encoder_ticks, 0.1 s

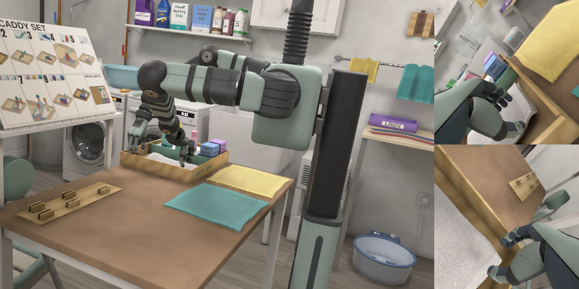R joints 107 6 -1 63 -33 -37 -66, 579 -159 63, -2 -17 -99, 15 97 -17, 40, tips 12 15 104, 20 64 105, 6 71 105, -8 34 55. L joints 93 9 59 96 13 -9 -99, 379 -128 61, -3 -17 -99, 16 97 -17, 37, tips 13 -15 105, 18 -64 105, 3 -64 105, -11 -65 102. Torso joints 750. Base. Camera -10 1123 480, 21 -94 -25, -96 -25 12
3262,2118,2040,2767,1668,1630,1301,40,12,15,104,20,64,105,6,71,105,-8,34,55,3106,2149,2719,3144,2200,1944,923,37,13,-15,105,18,-64,105,3,-64,105,-11,-65,102,750,0,0,2048

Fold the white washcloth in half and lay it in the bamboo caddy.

3293,2117,2037,2786,1664,1619,1309,49,12,10,104,20,68,105,5,75,104,-8,34,56,3132,2155,2730,3163,2210,1938,944,44,13,-11,105,18,-68,105,3,-68,105,-11,-68,102,750,0,0,2048
